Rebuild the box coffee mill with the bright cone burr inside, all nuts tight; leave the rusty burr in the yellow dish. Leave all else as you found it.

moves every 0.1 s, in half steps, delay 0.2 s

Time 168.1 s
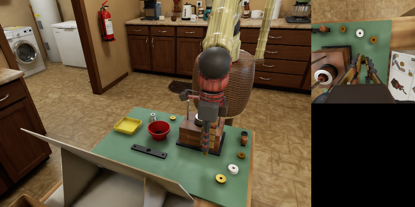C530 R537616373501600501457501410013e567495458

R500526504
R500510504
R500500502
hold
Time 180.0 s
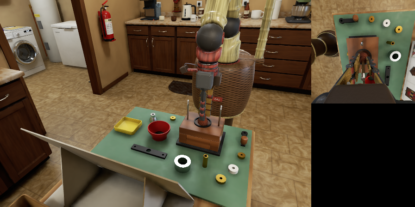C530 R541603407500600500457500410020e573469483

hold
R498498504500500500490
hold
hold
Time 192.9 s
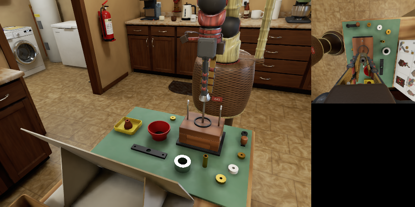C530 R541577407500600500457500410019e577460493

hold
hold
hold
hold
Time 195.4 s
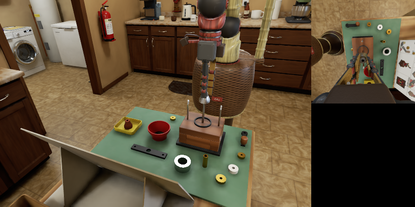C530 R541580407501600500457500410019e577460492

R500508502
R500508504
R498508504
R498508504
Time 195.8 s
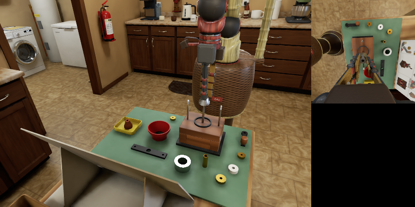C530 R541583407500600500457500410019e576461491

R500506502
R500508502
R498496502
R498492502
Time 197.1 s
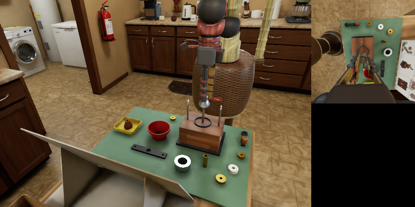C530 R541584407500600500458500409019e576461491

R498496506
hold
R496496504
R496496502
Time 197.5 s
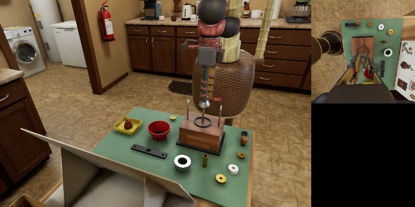C530 R541584408500600500458500409019e576461491

R498496500
R500496500
hold
R502496504
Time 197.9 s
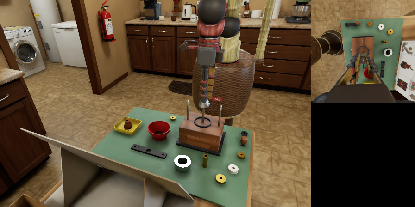C530 R541584407500600500458501409019e576462490

hold
R500496504
R498498504
R498502502
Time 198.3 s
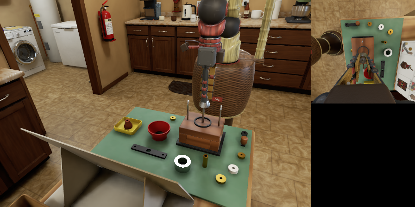C530 R541584407500600500458500409019e576462491

R498502502
hold
hold
R500496504
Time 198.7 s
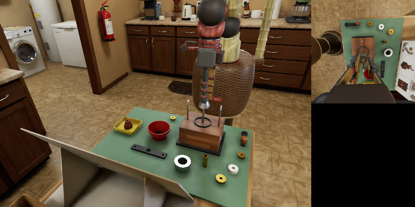C530 R541585407500600500458501409019e576462490

hold
R500502504
R498516502
R498534502
R498548502
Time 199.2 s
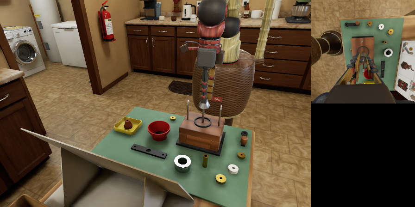C530 R541586407500600500458500409019e576462490

R500554504
R500552504
R500544504
R500532504
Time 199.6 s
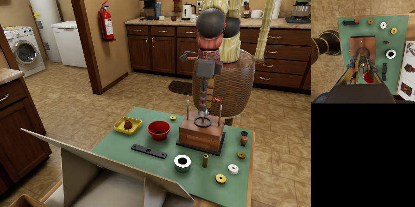C530 R541596407501600501458501409019e574467485

R500520504
hold
hold
hold
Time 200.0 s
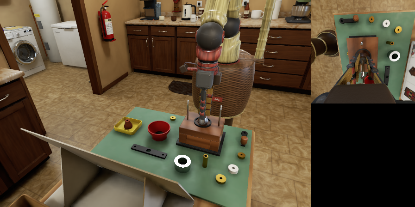C530 R541603407500600500458501409019e573469483

hold
R498498502500500500515
hold
hold
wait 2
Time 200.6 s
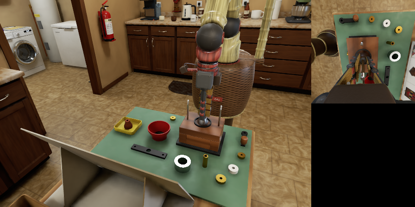C530 R541603407500600500458500409025e573469483

hold
R500490504
R500470504
R500444502
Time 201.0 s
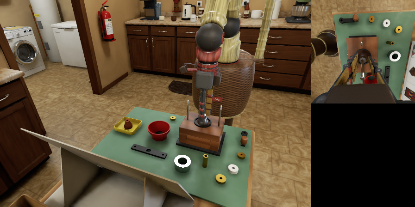C530 R541603407500600500458501409035e573469483

R500416502
R500400502500500500534
R498394502
R496406498
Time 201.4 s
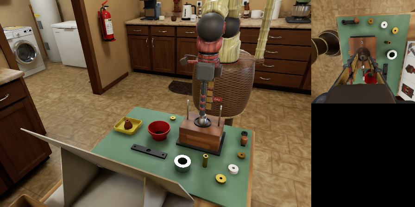C530 R541591407500600500458500409035e576463489

R486428482
R473456463
R457490439
R444518423
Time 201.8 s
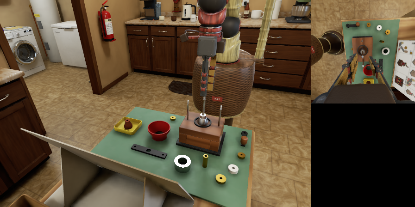C530 R539573405500600500458500409046e576460491

R444544421
R448560427498500500500
R455572437
R459580445
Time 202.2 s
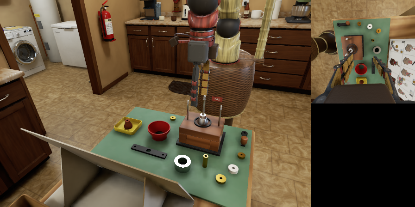C530 R529579389501600501458502409069e568473476

R465590453
R471600461
R479604470
R486598480
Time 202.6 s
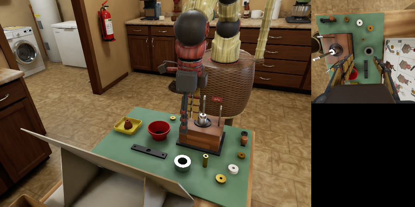C530 R521596377501600501458501409069e561489464

R492584490
R496566496
R498544500498502500500
R500526500
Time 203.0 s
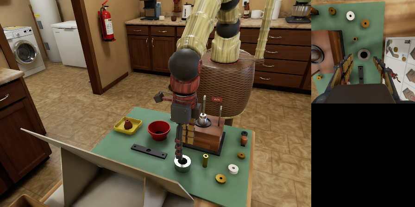C530 R518615373501600501458501409069e558500458

hold
hold
R500496504
hold
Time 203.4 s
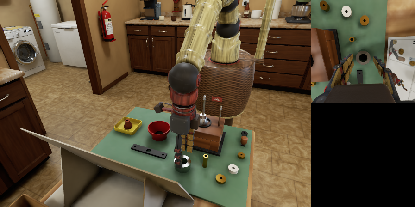C530 R518621373501600500457501410069e557502457

R500502502
R500520502
R500534502500500500477
R500536504
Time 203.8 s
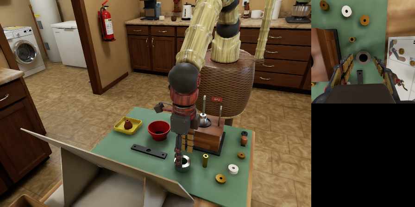C530 R518622373501600500457500410069e557503457

R500522502
R500508504
hold
hold
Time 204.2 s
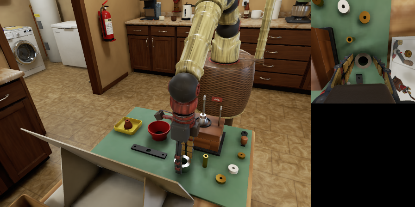C530 R518628373501600500457501410058e556506456

hold
R500496502
hold
R502496502
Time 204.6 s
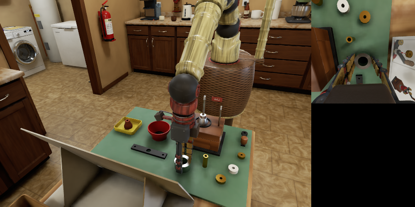C530 R518628373501600500457501410054e556506456

hold
hold
R502472502
R502444504
R504408508498500502500
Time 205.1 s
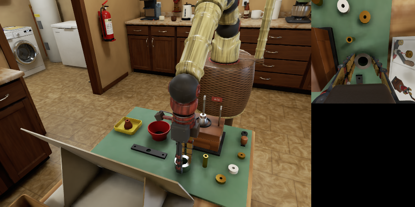C530 R518628373501600500457501410054e557506456

R508388516
R515378524
R521380534
R527388543
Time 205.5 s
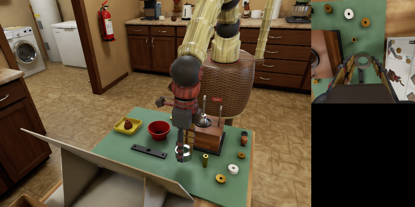C530 R519610375500600499457499410054e560492462

R531392549
R537400559
R543406567
R548416575
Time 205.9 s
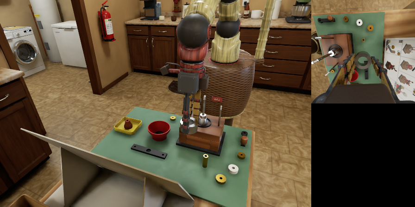C530 R525588383500600499457499410054e567475474

R552428581
R552454579
R545482569
R529518547
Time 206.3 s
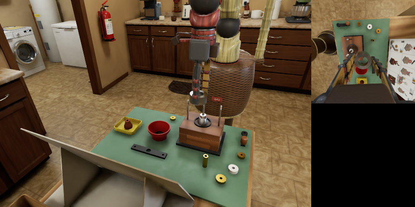C530 R535573399500600499457499410054e575461490

R515546526
R504568512
R500572506
R500574506
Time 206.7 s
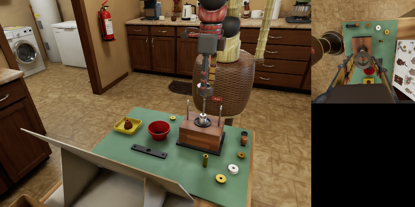C530 R541578407500600500457500410054e577461492

R500570504
R502568504
R500564504
R500548504
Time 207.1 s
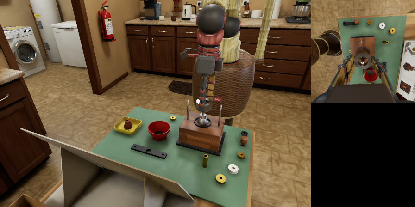C530 R541594407500600500457500410054e574466486

R498528502
R500510502
hold
hold
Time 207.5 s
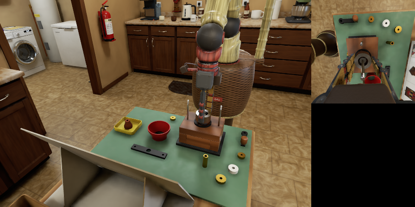C530 R541604407500600500457500410054e573469483

hold
R498496504
R498500504
R498504504
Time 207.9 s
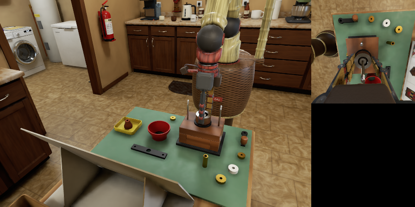C530 R541604407500600500457500410054e573469483

R500504504
R500504502500498500500
R500504502
hold
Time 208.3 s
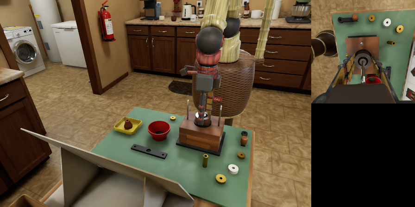C530 R541606408500600500457500410054e573470482

hold
hold
R500498504500500500515
hold
hold
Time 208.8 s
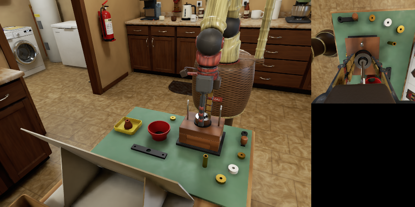C530 R541607408500600500458500409054e573471482

hold
hold
hold
R498492502
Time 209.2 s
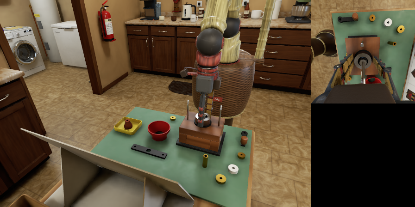C530 R541607408500600500458500409069e572471482

R498472502
R498446502
R500414504
R500392504500500498461
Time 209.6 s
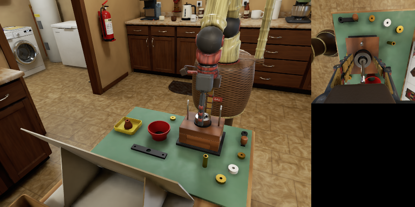C530 R541602407500600500458500409069e573468484

R500384502
R498390498
R496412482
R493436460
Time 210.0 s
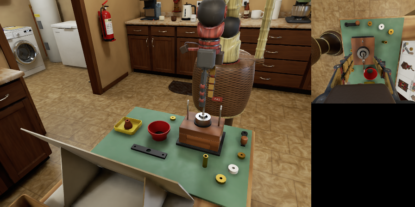C530 R541580408501600500458500409063e577461492

R493478430
R490510406500502500500
R490548402
R490568412
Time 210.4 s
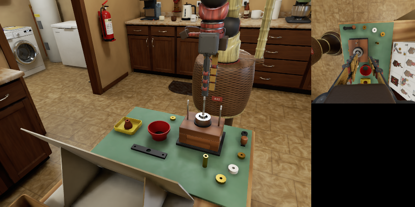C530 R539574394501600500457501410030e575465484

R493588430
R493596442
R495606458
R497606470
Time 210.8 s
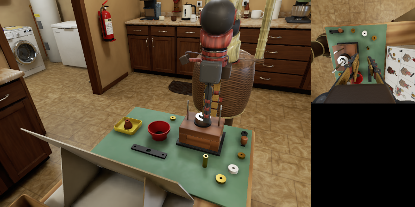C530 R538591378501600501457501410030e571480468

R500598484
R500580492
R498556500
R498532502
